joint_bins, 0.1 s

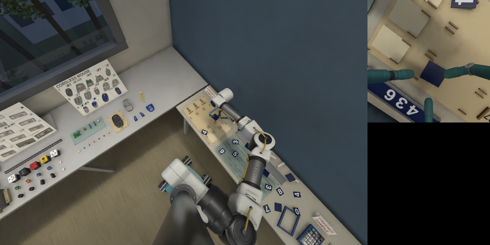R joints 78 -7 -105 68 82 -76 -9, 556 173 48, 0 -6 -100, 5 100 -6, 55, tips 0 -34 178, 30 17 178, -30 17 179. Torso joints 454. Base. Camera 21 37 1145, 26 25 -93, 69 -72 0

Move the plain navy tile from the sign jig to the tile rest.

127 127 127 127 127 128 128 80 128 128 128 128 128 128 128 128 128 128 128 128 128
